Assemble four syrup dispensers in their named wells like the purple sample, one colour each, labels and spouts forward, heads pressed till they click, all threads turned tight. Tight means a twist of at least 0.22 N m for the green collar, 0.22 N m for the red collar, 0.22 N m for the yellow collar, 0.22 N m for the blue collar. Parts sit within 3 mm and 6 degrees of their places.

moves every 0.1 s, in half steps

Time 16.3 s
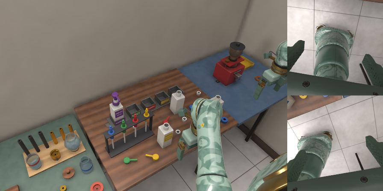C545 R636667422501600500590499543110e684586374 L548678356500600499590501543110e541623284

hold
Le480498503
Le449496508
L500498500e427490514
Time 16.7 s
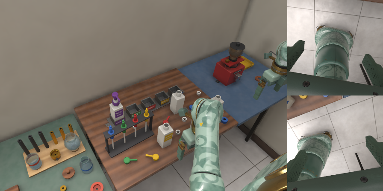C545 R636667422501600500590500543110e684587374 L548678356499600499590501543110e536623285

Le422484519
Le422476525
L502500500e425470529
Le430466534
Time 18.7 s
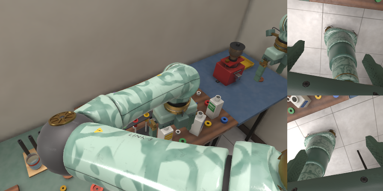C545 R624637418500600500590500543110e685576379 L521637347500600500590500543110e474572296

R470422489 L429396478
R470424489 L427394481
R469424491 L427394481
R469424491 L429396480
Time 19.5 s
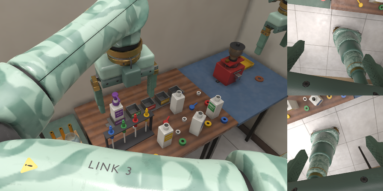C545 R610604414500600500590500543110e678561387 L490592338501600500590499543110e464546272

R473426490 L432398482
R477440491 L443416485
R485458496 L460440489
R491478498 L478468493
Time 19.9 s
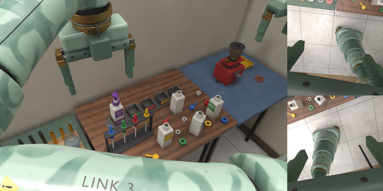C545 R606592412500600500590500543110e674553390 L480576335501600500590499543110e464539267

R498492499 L493488498
hold
hold
L500500500
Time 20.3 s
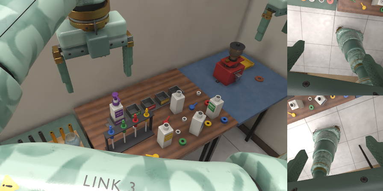C545 R606592412500600500590500543110e673552390 L479576335500600500590500543110e464538267

B502501501
B505502503
B508503506
B512504508
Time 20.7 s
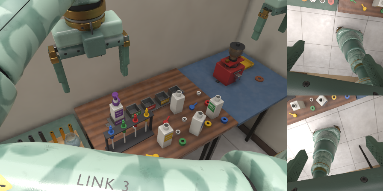C545 R602592414500600500590500544110e671552392 L477576335500600500590500544110e462538267

B515505510
B518507512
B521508514
B523508515
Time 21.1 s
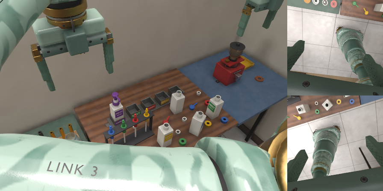C545 R591592420500600500588500548110e661552400 L469576337500600500588500547110e457538268

B524509516
B526510517
B527510518
B528511519
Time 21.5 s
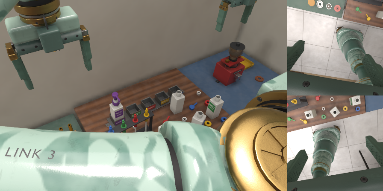C545 R575592428500600500585500552110e646552411 L457576338500600500585500552110e449538269

B527511519
B527510518
B527510518
B525509517
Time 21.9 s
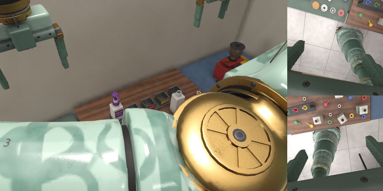C545 R557592435500600500582500557110e630552423 L445576339500600500582500557110e441538269

B523509516
B521508514
B519507512
B516506511
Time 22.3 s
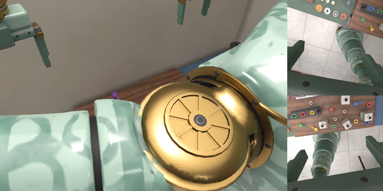C545 R544592440500600500580500560110e616552431 L435576339500600500580500560110e435538269

B513505509
B510503507
B507502504
hold
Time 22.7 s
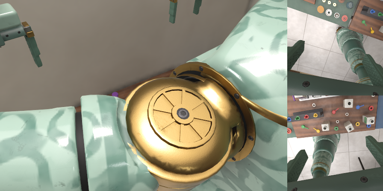C545 R538592442500600500579500562110e610552435 L432576339500600500579500561110e432538269

hold
hold
hold
R500504500 L500504500
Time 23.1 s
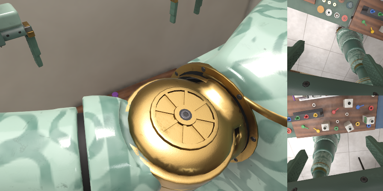C545 R539592442500600500579500562110e610552435 L432576339500600500579500561110e432538269

R498512500e502500500 L498512500e500510500
R500520500e502504501 L500520500e500518500
R502526500e502514501 L501526498e500524500
R501530498e502520501 L501530498e500528500
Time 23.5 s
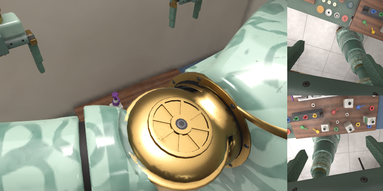C545 R539597442500600500579500562110e610554435 L432581339500600500579500561110e431542269

R500536498e502524501 L500536500e500532500
R502544500e502532501 L500544500e500538500
R500546500e502536501 L500546500e500542498
R500544500e500536502 L500544500e500542500
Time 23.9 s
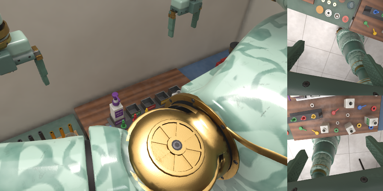C545 R539607442500600500579500562110e610560435 L432591339500600500579500561110e431550269

R500542500e500536502 L502542500e500542500
R502542500e500538502 L502542500e500542500
R501544498e500540502 L500544500e500544500
R500544498e500540502 L500542500e498544500
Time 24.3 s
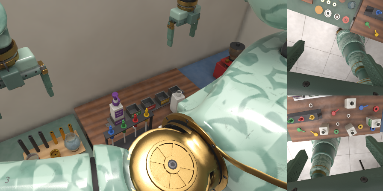C545 R539617442500600500579500562110e611569435 L432600339500600500579500561110e431560269

R500538500e500534502 L501540498e500538500
R500538500e500534502 L501540498e500538500
R502542500e500540502 L500542500e498544500
R502538500e500536502 L500536500e499538502
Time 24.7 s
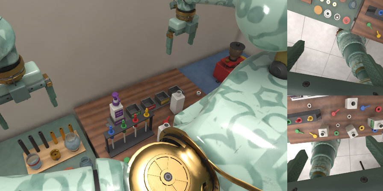C545 R539625442500600500579500562110e611577435 L432609339500600500579500561110e431569269

R500538500e500534502 L500538500e499538502
R500540500e500536502 L502540500e498540500
R502532500e500532502 L501532498e500532502
R502534500e500534502 L500534500e500534502
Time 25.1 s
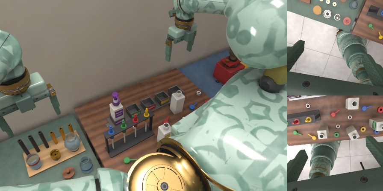C545 R539633442500600500579500562110e611584436 L432617339500600500579500561110e431577269

R501542498e499540504 L500542500e498544500
R500546500e499542504 L500546500e496548501
R500540500e499538504 L500540500e498542500
R500540500e499538504 L500540498e498540500
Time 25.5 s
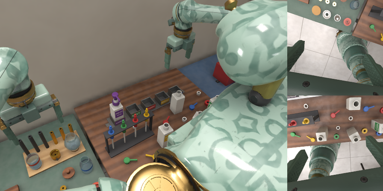C545 R539643442500600500579500562110e611593437 L432627339500600500579500561110e430586269

R500544498e499542504 L501544498e499544502
R500546500e499542504 L502546500e497548503
R500542500e499540504 L500542500e497544503
R500536500e499536504 L500538500e497538503
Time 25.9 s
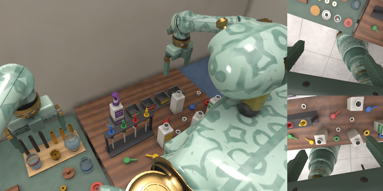C545 R538653442500600500579500562110e611602438 L432636339500600500579500561110e430596269

R502532500e499532504 L500532500e497534503
R502532500e499532504 L500532500e497534503
R502534500e499532504 L501534498e498536500
R500538500e499534506 L500538498e496538501
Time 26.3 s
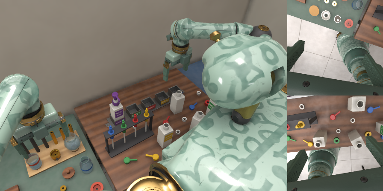C545 R539660442500600500579500562110e611609439 L432644339500600500579500561110e429604269

R500544498e498540507 L500542500e496544501
R500544498e498542507 L500544500e495546503
R502540500e499540506 L500540500e494542501
R502534500e499536506 L501536498e497538503
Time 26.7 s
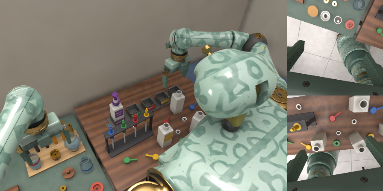C545 R539669442500600500579500562110e611618440 L432653339500600500579500561110e428613269

R502536500e498536507 L501536498e495542503
R500540500e498538507 L502540500e495544503
R500536500e498534507 L500536500e495538503
R501536498e499534506 L500536498e496538501
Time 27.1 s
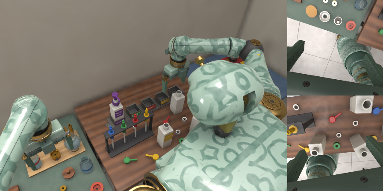C545 R539678442500600500579500562110e611626441 L432661339500600500579500561110e427622269

R501534498e499532506 L501534498e496538501
R500530500e498530507 L502530500e495534503
R500524500e500526508 L502524500e495534503
R502516500e501522506 L501516498e495524503
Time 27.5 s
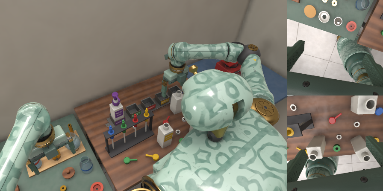C545 R539684442500600500579500562110e611632443 L432668339500600500579500561110e426630269

R501506498e500508502 L500508498e498514500
R501500498
L501500498
hold
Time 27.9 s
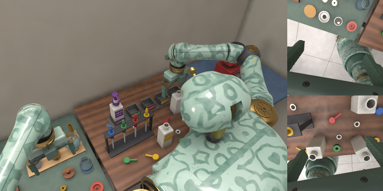C545 R539684442499600500579500562110e611633443 L432668339500600500579500561110e426632269

hold
hold
R497506480500502500465
R492514459500504498500
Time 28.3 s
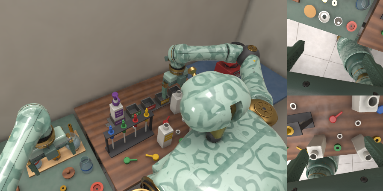C545 R538685439500600500579500561089e611633443 L432668339500600500579500561110e426632270

R483536432500508498500
R476556409500512500500
R475568399500514500500
R478570402498514500500
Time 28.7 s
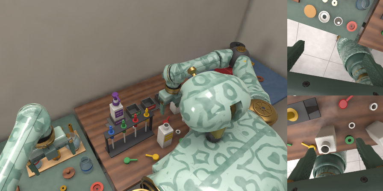C545 R533698420501600500584499553075e602636445 L432668339500600500579500561110e426632270

R484558428498510500500
R489540455499506502500
R495520479
L502500500
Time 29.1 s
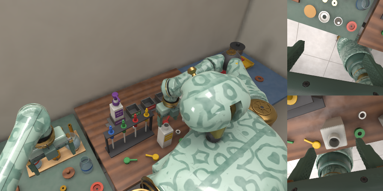C545 R531705411500600500587500550075e595640445 L432668339500600500579500561110e426632270

hold
R500500500
R500502500
R500514500
R500532500
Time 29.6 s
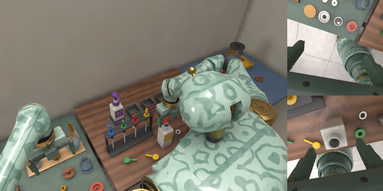C545 R531706411500600500587500550075e595641445 L432668339500600500579500561110e426632270

R500552498
R498566499
R500568498
R500560500
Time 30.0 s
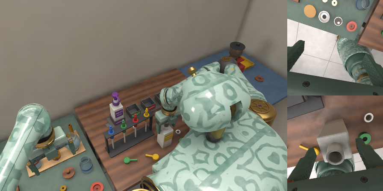C545 R531720411500600500587500550075e594650445 L432668339500600500579500561110e426632270

R500544500
R500530500
R502514500
R502504500
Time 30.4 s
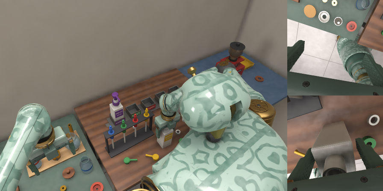C545 R531727411500600500587500550075e594655444 L432668339500600500579500561110e426632270

hold
hold
R500498500500502500477
hold
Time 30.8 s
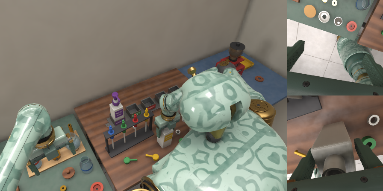C545 R531727411500600500587500549056e594655444 L432668339500600500579500561110e426632270

hold
hold
R500496498
R500480498500500500497
R500456500
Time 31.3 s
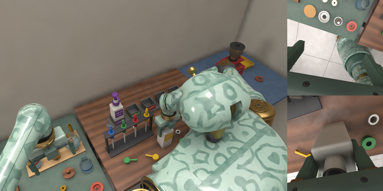C545 R531725411500600500587500549055e594654444 L432668339500600500579500561110e426632270

R502422501
R501392506e510436506
R501382520500498498500
R501384539
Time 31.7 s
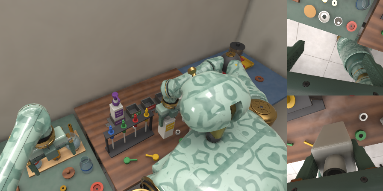C545 R531705413500600500587500550055e596641445 L432668339500600500579500561110e426632270

R504394565
R503410588502498500500
R503434606
R504456616
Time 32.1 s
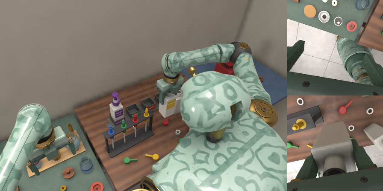C545 R531685431500600500586500551055e603631444 L432668339500600500579500561110e426632270

R503478623500500500500
R502498627
R502518627502498500500
R503534623
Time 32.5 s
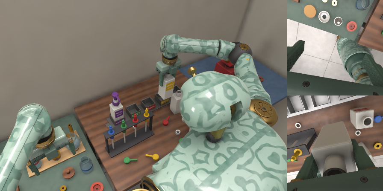C545 R532684458500600499586500552055e603633444 L432668339500600500579500561110e426632270

R503552614
R503570606
R501586588
R502596565504498501500
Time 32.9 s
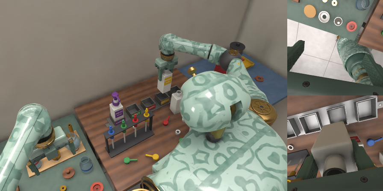C545 R532698481501600499585500552055e595642445 L432668339500600500579500561110e426632270

R501580537
R501558514
R499528502
R500510500500500500500
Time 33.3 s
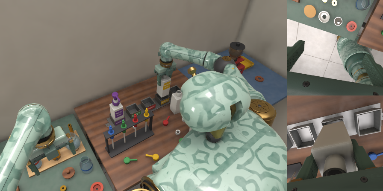C545 R533711486500600500585500553055e592649445 L432668339500600500579500561110e426632270

hold
hold
R500518498
R499538496
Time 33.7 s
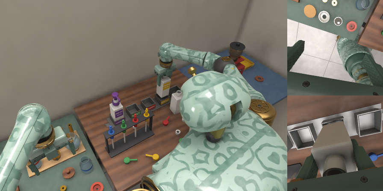C545 R532712486500600500585500553055e591650445 L432668339500600500579500561110e426632270

R501552498
R500554498
R500546498
R500532500
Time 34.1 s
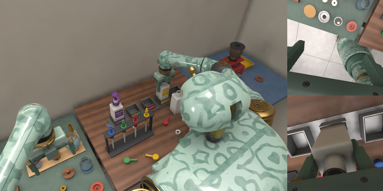C545 R532724486500600500585500553055e590656444 L432668339500600500579500561110e426632270

R502514500
hold
R502502500
hold
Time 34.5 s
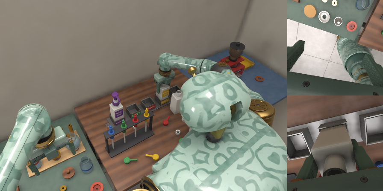C545 R532725486500600500585500553055e589656443 L432668339500600500579500561110e426632270

R502502500500500500514
hold
hold
hold
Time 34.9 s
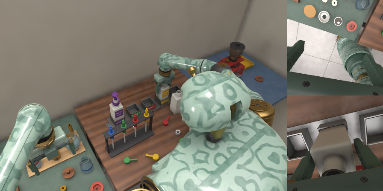C545 R532726486500600500585500553069e589657443 L432668339500600500579500561110e426632270

R500494498
R500480500
R500456500
R502422500
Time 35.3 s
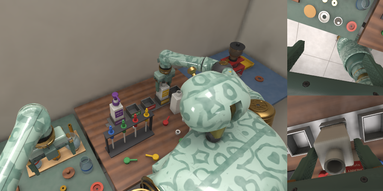C545 R532719486500600500585500553069e590655444 L432668339500600500579500561110e426632270

R499394496
R492392477
R483404455
R469428423
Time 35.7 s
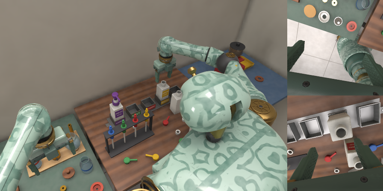C545 R530697479500600501585500553069e594644445 L432668339500600500579500561110e426632270

R459452399
R454472386
R450482380
R450492380
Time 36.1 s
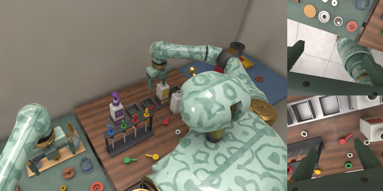C545 R519692455500600501585500553069e592639445 L432668339500600500579500561110e426632270

R450498380
R453506382
R455508390
R467512415
